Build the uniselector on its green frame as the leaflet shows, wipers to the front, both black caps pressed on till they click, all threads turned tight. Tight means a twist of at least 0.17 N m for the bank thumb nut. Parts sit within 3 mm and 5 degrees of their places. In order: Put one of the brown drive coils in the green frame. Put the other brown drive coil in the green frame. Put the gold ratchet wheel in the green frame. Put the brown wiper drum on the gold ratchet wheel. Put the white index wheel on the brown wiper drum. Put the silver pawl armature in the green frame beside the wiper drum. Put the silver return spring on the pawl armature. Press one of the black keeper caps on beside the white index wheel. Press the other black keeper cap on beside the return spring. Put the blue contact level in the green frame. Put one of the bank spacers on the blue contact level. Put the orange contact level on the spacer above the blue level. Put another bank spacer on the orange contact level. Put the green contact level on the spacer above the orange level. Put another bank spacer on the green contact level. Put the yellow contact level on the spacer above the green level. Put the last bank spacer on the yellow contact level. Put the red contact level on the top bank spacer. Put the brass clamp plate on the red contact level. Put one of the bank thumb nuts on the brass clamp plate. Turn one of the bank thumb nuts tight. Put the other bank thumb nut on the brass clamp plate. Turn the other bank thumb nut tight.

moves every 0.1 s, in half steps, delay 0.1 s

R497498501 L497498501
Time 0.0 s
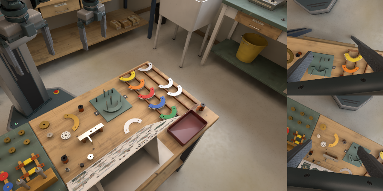C549 R409623390500600500550500587128e345570336 L448644460500600500550500587128e469589541

B502503498
B507511491
B514522482
B521532474
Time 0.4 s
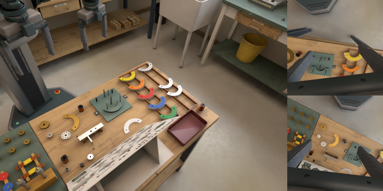C549 R410623390500600500552500585128e346570338 L451643458500600500552500585128e475589539

B527541468
B532548462
B535552458
B536553456
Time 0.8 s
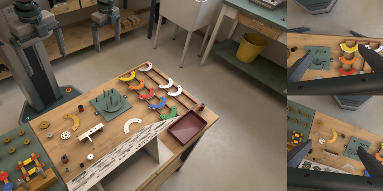C549 R421623391500600500561500579128e351570346 L469644455500600500561500579128e501589532

B536553456
B535551458
B532546462
B527539467
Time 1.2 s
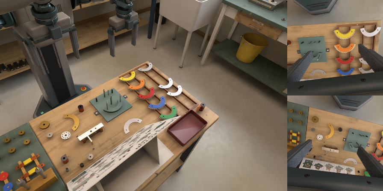C549 R433623390500600500571500571128e357570354 L489644447500600500570500571128e529589520

B520531474
B513522482
B506511491
hold
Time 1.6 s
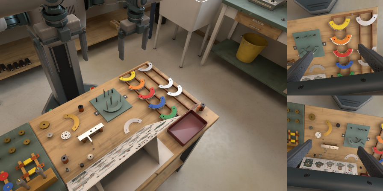C549 R438623389500600500575500567128e360570357 L497644443499600500574500567128e541589513

hold
hold
hold
hold
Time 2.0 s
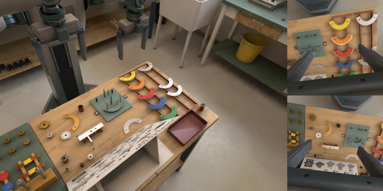C549 R437623389500600500575500567128e360570357 L496644443500600500574500567128e541589513

hold
hold
hold
hold
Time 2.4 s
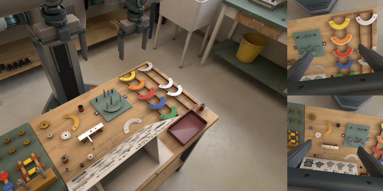C549 R437623389500600500574500567128e360570357 L496644443500600500574500567128e541589513

hold
R498508493500500500460 L489506494500498500460
R497522480500498500460 L476514485500494500460
R493548457500498500460 L452532467500486500460
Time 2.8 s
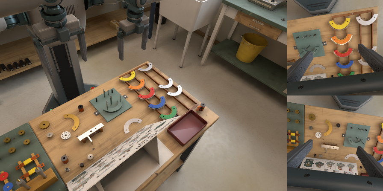C549 R437624388500600500574500567092e360571357 L495645442500600500573500568098e541589512

R490570434500496500460 L429546450500478500460
R489592415500494500461 L407560435500468500460
R487606403500492500500e467574475 L395570427500460500467e460516378
R487612399498490499500e466574477 L390574423500454500500e449518374
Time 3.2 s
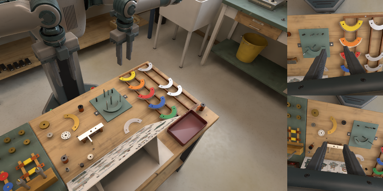C549 R436636377500600501573500569044e357579354 L484653434500600501564500577043e538591501

R487614397498490499500e467572479 L388576422498452499500e441522373
R487614397498488499500e472574483 L386576423498448499500e434528373
R487614397498488499500e476572485 L388576424498448499500
R487616397498490499500e483570487 L388578422497448501500
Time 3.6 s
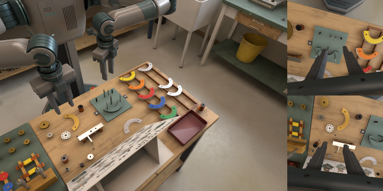C549 R434658358499600501568500574044e350594349 L463667419501600501536499593044e526595474

R489616398498490499500e491564490 L390578423497450501500
R490616400498490499500 L392580423497452501500
R491612405498492499500 L395580427497456501500
R492604418498492499500 L407574435497464501500
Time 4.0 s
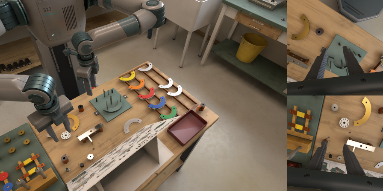C549 R432677340499600501563500577044e348604348 L445681405500600501509499600044e511602456

R495590434 L423566448497474501500
R497568456 L449552466497484501500
R498546476 L471538481
L488522493
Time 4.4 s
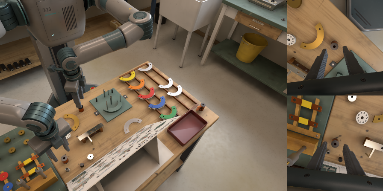C549 R431691331499600501562500579044e349611347 L434691398500600501496499600044e502609448

R501508498
hold
hold
hold
hold
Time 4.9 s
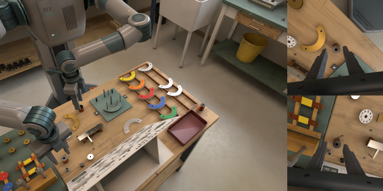C549 R431692330500600500562500579044e349612347 L434692397500600500496500600044e501610447

hold
R500496504
R502494507 L500496504
hold
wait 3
